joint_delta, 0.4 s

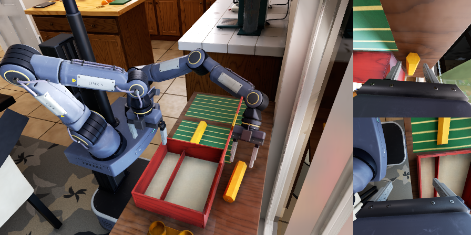R joints 7 -1 28 119 -19 71 -62, 314 -174 131, 0 0 -100, 100 2 0, 110. L joints -6 72 30 42 -8 66 -75, 634 -103 41, -5 -67 -74, 100 -8 0, 58. Torso joints 384. Base. Camera 706 -702 719, -36 70 -62, 92 39 -9

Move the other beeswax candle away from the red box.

L487529496493497476500500 B500500500
